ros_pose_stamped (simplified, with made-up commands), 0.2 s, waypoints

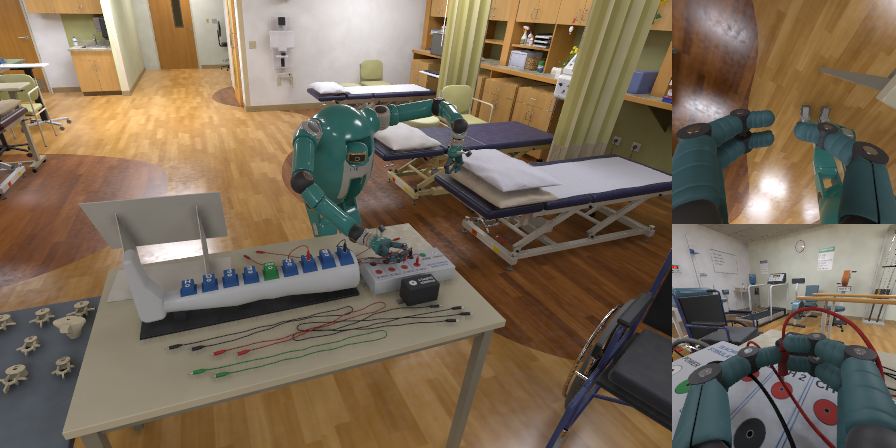R 698 -303 114, 99 11 1, 11 -99 5, 2, tips 0 -11 129, 12 7 130, -12 9 130. L 444 343 195, 0 0 -100, 1 -100 0, 18, tips 0 18 129, 12 -17 131, -12 -17 131. Base. Camera 1408 -1298 912, -65 59 -49, 66 75 2
right_pose: {position: {x: 0.6982, y: -0.3027, z: 0.1138}, orientation: {x: -0.700, y: -0.056, z: -0.712, w: 0.024}}
right_gripper: {position: 0.0019}
right_thumb: {thumb_x: 0.0000, thumb_y: -0.0110, thumb_z: 0.1285}
right_index: {index_x: 0.0115, index_y: 0.0072, index_z: 0.1298}
right_middle: {middle_x: -0.0115, middle_y: 0.0088, middle_z: 0.1299}
left_pose: {position: {x: 0.4437, y: 0.3425, z: 0.1954}, orientation: {x: -1.000, y: -0.005, z: -0.001, w: 0.000}}
left_gripper: {position: 0.0182}
left_thumb: {thumb_x: 0.0000, thumb_y: 0.0184, thumb_z: 0.1293}
left_index: {index_x: 0.0115, index_y: -0.0169, index_z: 0.1306}
left_middle: {middle_x: -0.0115, middle_y: -0.0169, middle_z: 0.1306}
base: {forward: 0.0000, left: 0.0000, turn_left: 0.000}

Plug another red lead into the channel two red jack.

right_pose: {position: {x: 0.7014, y: -0.3027, z: 0.1118}, orientation: {x: -0.700, y: -0.056, z: -0.712, w: 0.024}}
right_gripper: {position: 0.0000}
right_thumb: {thumb_x: 0.0000, thumb_y: 0.0053, thumb_z: 0.1167}
right_index: {index_x: 0.0115, index_y: -0.0065, index_z: 0.1213}
right_middle: {middle_x: -0.0115, middle_y: -0.0056, middle_z: 0.1210}
left_pose: {position: {x: 0.4434, y: 0.3423, z: 0.1956}, orientation: {x: -1.000, y: -0.005, z: -0.001, w: 0.000}}
left_gripper: {position: 0.0185}
left_thumb: {thumb_x: 0.0000, thumb_y: 0.0182, thumb_z: 0.1293}
left_index: {index_x: 0.0115, index_y: -0.0166, index_z: 0.1306}
left_middle: {middle_x: -0.0115, middle_y: -0.0166, middle_z: 0.1306}
